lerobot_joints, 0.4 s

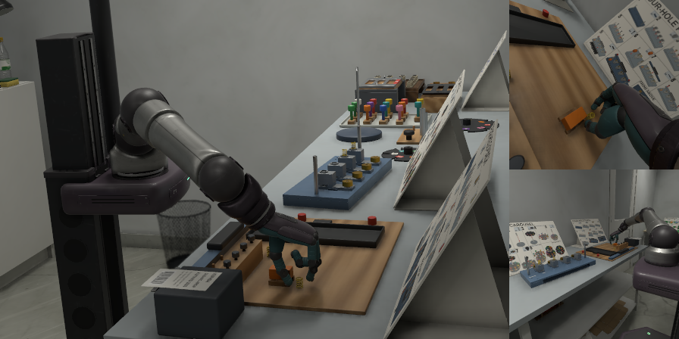R joints 66 73 29 32 14 71 -85, 524 -512 30, 6 3 -100, 92 38 7, 13, tips 15 27 125, 15 67 126, 6 44 74, -10 40 66, -21 39 60. Torso joints 578. Base. Camera 717 -1793 568, -19 95 -25, 98 18 -6
{"j1.pos": 66.3, "j2.pos": 72.7, "j3.pos": 29.1, "j4.pos": 32.0, "j5.pos": 13.5, "j6.pos": 71.0, "j7.pos": -84.7, "grip.pos": 14, "thumb_x.pos": 15.1, "thumb_y.pos": 26.8, "thumb_z.pos": 124.6, "index_x.pos": 15.3, "index_y.pos": 66.6, "index_z.pos": 125.8, "middle_x.pos": 6.4, "middle_y.pos": 43.6, "middle_z.pos": 74.1, "ring_x.pos": -9.9, "ring_y.pos": 40.0, "ring_z.pos": 66.1, "little_x.pos": -21.0, "little_y.pos": 38.7, "little_z.pos": 59.6, "t1.pos": 577.6, "forward.pos": 0.0, "left.pos": 0.0, "turn_left.pos": 0.0}

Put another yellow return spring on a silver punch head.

{"j1.pos": 66.3, "j2.pos": 72.8, "j3.pos": 29.1, "j4.pos": 32.1, "j5.pos": 13.5, "j6.pos": 70.8, "j7.pos": -84.8, "grip.pos": 8, "thumb_x.pos": 15.1, "thumb_y.pos": 32.8, "thumb_z.pos": 124.6, "index_x.pos": 15.3, "index_y.pos": 60.6, "index_z.pos": 125.8, "middle_x.pos": 6.3, "middle_y.pos": 42.9, "middle_z.pos": 73.6, "ring_x.pos": -10.0, "ring_y.pos": 39.9, "ring_z.pos": 65.9, "little_x.pos": -20.7, "little_y.pos": 38.7, "little_z.pos": 59.7, "t1.pos": 577.6, "forward.pos": 0.1, "left.pos": 0.0, "turn_left.pos": 0.0}
